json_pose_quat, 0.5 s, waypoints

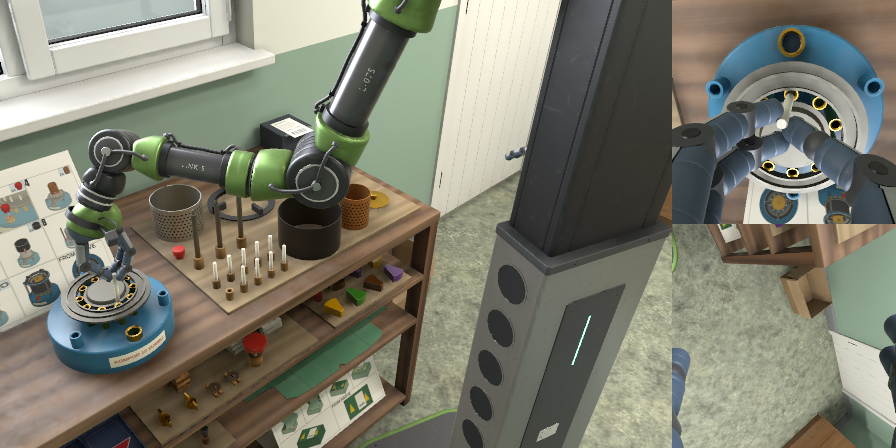R 212 -215 226, 55 3 -84, 84 5 55, 126, tips 0 -75 146, 12 74 147, -12 74 147. L 310 666 182, -5 -8 -100, -17 98 -8, 0, tips 0 8 145, 12 -9 147, -12 -3 144. Base. Camera -645 700 909, 73 -38 -57, -43 -90 3
{"right": {"position": [0.212, -0.215, 0.226], "rotation": [0.197, 0.659, 0.696, 0.206], "gripper": 0.126, "thumb": [0.000, -0.075, 0.146], "index": [0.012, 0.074, 0.147], "middle": [-0.012, 0.074, 0.147]}, "left": {"position": [0.310, 0.666, 0.182], "rotation": [0.026, 0.085, -0.995, 0.040], "gripper": 0.000, "thumb": [0.000, 0.008, 0.145], "index": [0.012, -0.009, 0.147], "middle": [-0.012, -0.003, 0.144]}, "base": [0.000, 0.000, 0.000]}

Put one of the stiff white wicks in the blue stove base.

{"right": {"position": [0.211, -0.216, 0.226], "rotation": [0.193, 0.660, 0.696, 0.207]}, "left": {"position": [0.311, 0.666, 0.169], "rotation": [0.026, 0.084, -0.995, 0.045], "thumb": [0.000, 0.002, 0.141], "index": [0.012, 0.001, 0.143], "middle": [-0.012, -0.002, 0.144]}}
